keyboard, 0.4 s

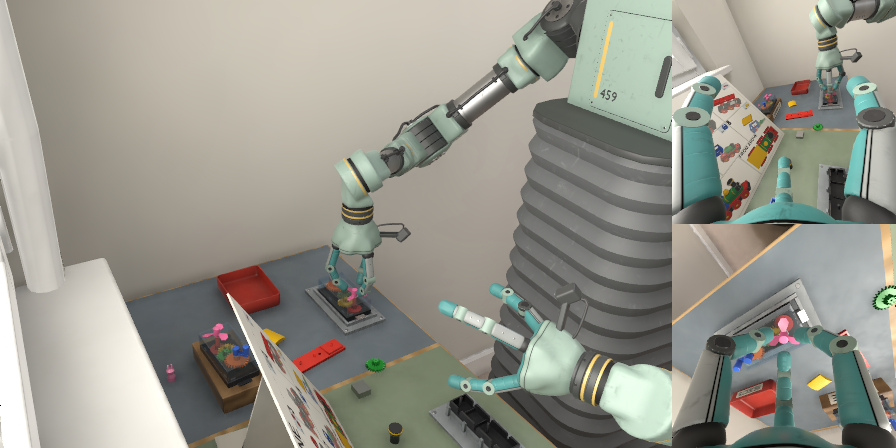R 45 648 965, 0 100 0, -51 0 -86, 27, tips 0 -22 147, 19 11 147, -19 11 147. L 187 491 628, -75 7 66, 63 -23 74, 142, tips 0 82 147, 71 -41 147, -71 -41 147. Base. Camera 723, 0 47 88, 100 -1 0

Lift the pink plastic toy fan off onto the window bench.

R> f9
